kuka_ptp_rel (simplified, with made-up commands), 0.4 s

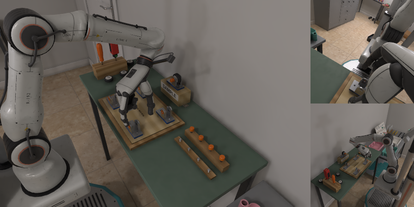R joints -6 15 99 -65 137 134, 439 -48 109, -4 -27 -96, -99 -12 7, 61, tips 21 11 177, 22 123 178, 9 62 105, -14 57 93, -31 55 84. Torso joints 356. Base. Camera 185 -621 665, 39 68 -62, 85 -52 -3

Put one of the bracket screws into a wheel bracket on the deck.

PTP_REL {A1 1.51, A2 2.19, A3 -3.38, A4 -7.67, A5 3.65, A6 -17.40}
GRIP(35.3)
SET_thumb({thumb_x 0.5, thumb_y 12.1, thumb_z -13.3})
SET_index({index_x 1.1, index_y -16.5, index_z -18.6})
